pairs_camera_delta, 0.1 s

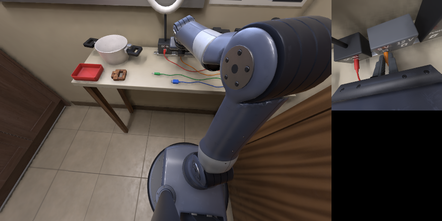R 82 -320 626, 7 -17 98, 99 9 -5, 11. Base. Camera 1228, 0 -51 -86

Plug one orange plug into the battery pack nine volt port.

position x=+1 y=-10 z=+5 rotation rx=+0.5 ry=+0.0 rz=-0.1 grip=-11 | base forward=+0 left=+0 turn_left=+0.0
